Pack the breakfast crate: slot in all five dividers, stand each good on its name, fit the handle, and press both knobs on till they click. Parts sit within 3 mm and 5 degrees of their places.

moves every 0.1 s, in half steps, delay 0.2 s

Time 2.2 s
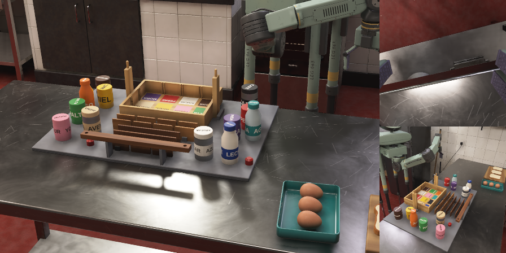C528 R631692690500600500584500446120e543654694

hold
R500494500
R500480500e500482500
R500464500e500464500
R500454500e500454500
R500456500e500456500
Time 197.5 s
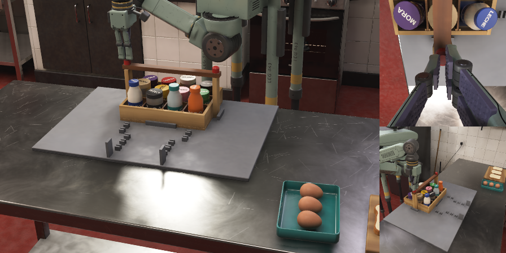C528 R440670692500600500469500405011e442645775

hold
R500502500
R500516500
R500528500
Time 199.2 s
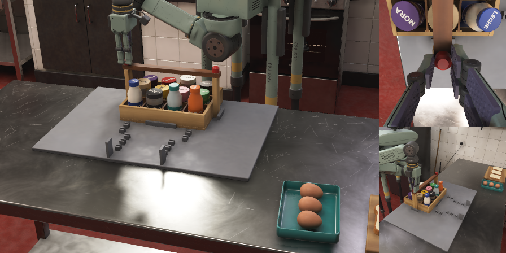C528 R440673692500600500469500405021e441647775

hold
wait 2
R500482500500500500509
R502464498500500500539
R501452484
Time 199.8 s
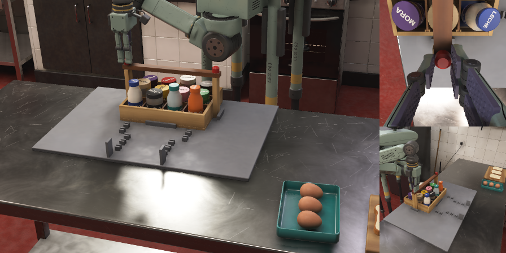C528 R440672692500600500469500405021e442646775

R502454465e492480453
R503458449
R504462440
R503466438
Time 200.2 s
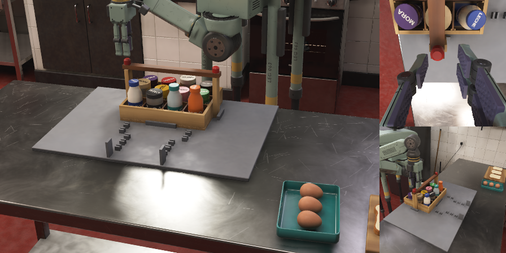C528 R440663688500600500469500405042e441642769

R504468442
R502476457
R501486473
R502494487
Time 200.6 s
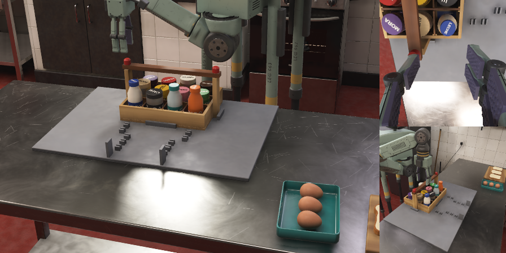C528 R441655675500600501469501405060e441636755

hold
R500500500
hold
hold
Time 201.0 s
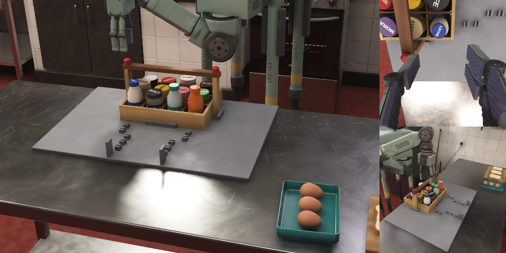C528 R441654672500600500469501405060e441634752

hold
hold
hold
hold
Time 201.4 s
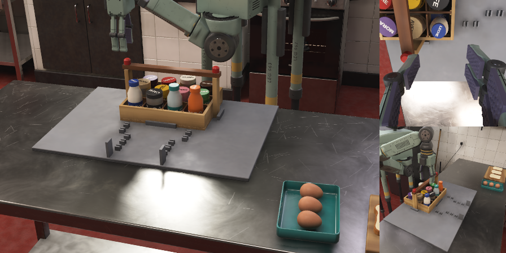C528 R441653672500600500469500405060e441634752

hold
hold
hold
hold
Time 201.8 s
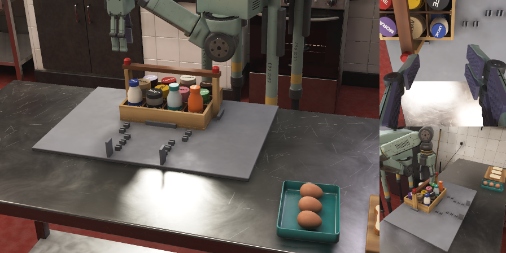C528 R441653672500600500469500405060e441634752

done
